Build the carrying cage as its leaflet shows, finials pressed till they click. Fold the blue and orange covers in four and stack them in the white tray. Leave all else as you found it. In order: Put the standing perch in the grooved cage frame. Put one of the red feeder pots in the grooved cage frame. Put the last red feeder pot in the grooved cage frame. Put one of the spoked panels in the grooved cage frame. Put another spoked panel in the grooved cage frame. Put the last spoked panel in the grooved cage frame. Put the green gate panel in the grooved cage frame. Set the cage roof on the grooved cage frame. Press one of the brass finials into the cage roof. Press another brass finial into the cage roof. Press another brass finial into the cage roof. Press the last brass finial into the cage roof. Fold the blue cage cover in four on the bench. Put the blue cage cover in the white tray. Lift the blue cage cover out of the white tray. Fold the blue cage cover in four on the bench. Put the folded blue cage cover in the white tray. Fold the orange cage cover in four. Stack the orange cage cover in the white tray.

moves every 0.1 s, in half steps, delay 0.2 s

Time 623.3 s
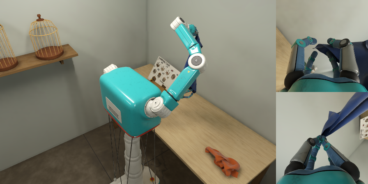C536 R597634593569550552433516573000t500494625i503500626m500507624r493500625e580640504 L607758603596482521473430566040t500527624i526500623m500473623r473500623e482768593

Ri461500469
Ri461500469
Ri461500469
Ri461500469
Ri461500469
Ri461500469
Ri461500469
Ri461500469
Ri461500469
Ri461500469
Ri461500469
Ri461500469
Ri461500469
Ri461500469
Ri461500469
Ri461500469
Ri461500469 Lt500496500i498500500m500503500r502500500
Ri461500469 Lt500494500i495500500m500506500r505500500
Ri461500469 Lt500494500
Ri461500469 L500498500t500494500i495500500m500506500r505500500
Ri461500469 L502496500t500494500i495500500m500506500r505500500
Ri461500469 Lt500494500i495500500m500506500r505500500
Ri461500469 L500496498t500494500i495500500m500506500r505500500
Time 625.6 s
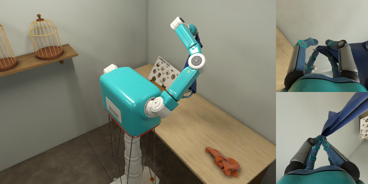C536 R597634593569550552433516573000t500494625i503500626m500507624r493500625e580640504 L607758603596482521473430566027t500519624i521500623m500479624r478500623e483768594

Ri461500469 Lt500494500i495500500m500506500r505500500
Ri461500469 Lt500494500i495500500m500506500r505500500
Ri461500469 Lt500494500i495500500m500506500r505500500
Ri461500469 Lt500494499i494500500m500507499r506500500
Ri461500469 Lt500494499i494500500m500507499r506500500
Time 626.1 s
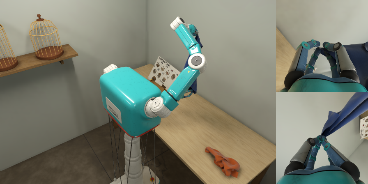C536 R597634593569550552433516573000t500494625i503500626m500507624r493500625e580640504 L607758603596482521473430566008t500509624i514500623m500488624r486500623e483768594

Ri461500469 Lt500494499i494500499m500507499r506500499
Ri461500469 Lt500493499i494500499m500507500r507500499
Ri461500469 Lt500498499i493500499m500509501r508500499
Ri461500469 Lt500498498i492500499r509500498
Ri461500469 Li490500501m500504496r504500498
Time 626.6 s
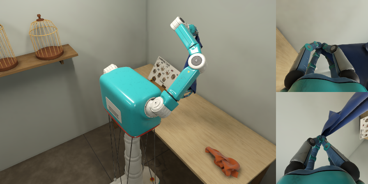C536 R597634593569550552433516573000t500494625i503500626m500507624r493500625e580640504 L607758603596482521473430566002t500507625i510500625m500492626r489500625e483768594

Ri461500469 Li489500499
Ri461500469 Lt500489494i483500491m500519491r515500492
Ri461500469 Lt500481488i474500478m500530483r527500482
Ri461500469 Lt500474482i468500467m500540472r536500472
Ri461500469 Lm500540469r535500472
